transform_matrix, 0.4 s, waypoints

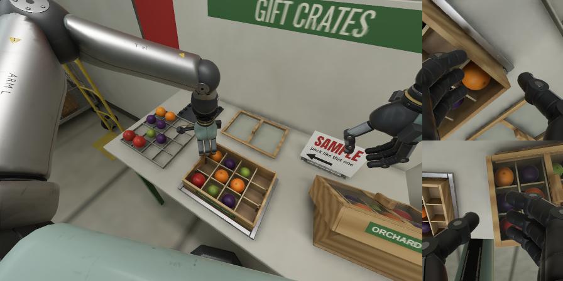R 438 -312 276, -1 0 -100, -26 -97 0, 30, tips 0 -24 144, 23 23 146, 0 23 146, -23 23 146. L 517 115 111, 13 5 -99, 93 35 14, 61, tips 0 38 145, 23 -36 146, 0 -40 147, -23 -37 146. Base. Camera 130 13 608, 63 13 -77, 20 -98 0
right matrix: 0.966 -0.259 -0.012 0.438 -0.259 -0.966 0.003 -0.312 -0.013 0.000 -1.000 0.276; gripper: 0.030; thumb: 0.000 -0.024 0.144; index: 0.023 0.023 0.146; middle: 0.000 0.023 0.146; ring: -0.023 0.023 0.146
left matrix: -0.350 0.927 0.132 0.517 0.937 0.346 0.050 0.115 0.001 0.142 -0.990 0.111; gripper: 0.061; thumb: 0.000 0.038 0.145; index: 0.023 -0.036 0.146; middle: 0.000 -0.040 0.147; ring: -0.023 -0.037 0.146
base: 0.000 0.000 0.000

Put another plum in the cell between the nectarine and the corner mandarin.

right matrix: 0.966 -0.259 -0.012 0.438 -0.259 -0.966 0.001 -0.311 -0.012 0.002 -1.000 0.276; thumb: 0.000 -0.025 0.144
left matrix: -0.207 0.977 0.047 0.551 0.978 0.207 0.015 0.265 0.005 0.049 -0.999 0.112; gripper: 0.060; thumb: 0.000 0.039 0.145; index: 0.023 -0.037 0.146; middle: 0.000 -0.038 0.147
